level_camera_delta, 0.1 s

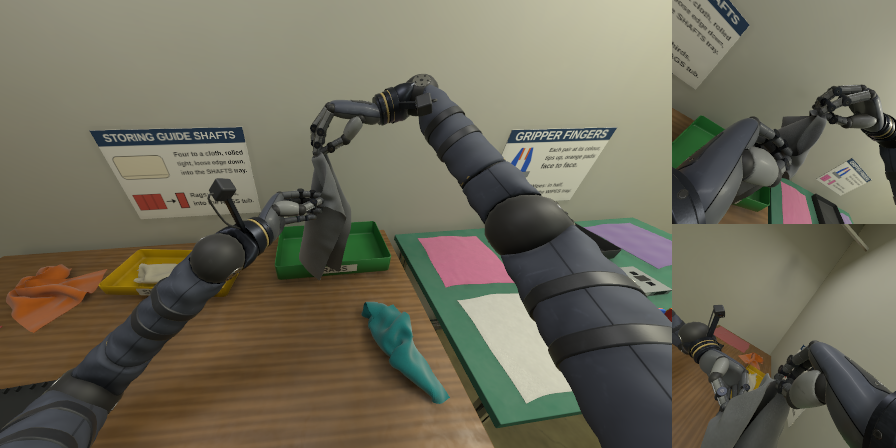R -30 137 476, -57 82 -9, -82 -58 -4, 0, tips 16 46 122, 23 57 126, 4 52 124, -13 49 121, -28 50 110. L -37 227 423, 92 5 38, 38 0 -92, 0, tips 15 -46 121, 21 -59 125, 4 -55 124, -13 -53 122, -28 -55 110. Base. Head 0 34. Camera 1385, 0 56 83, 100 0 0

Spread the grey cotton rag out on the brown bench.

R499500500t503524487i497481492m501494497r500501500l500500500 L489496493499505501500t503479489i499516494m501506497r500501500l500500500 B500500500 E500500
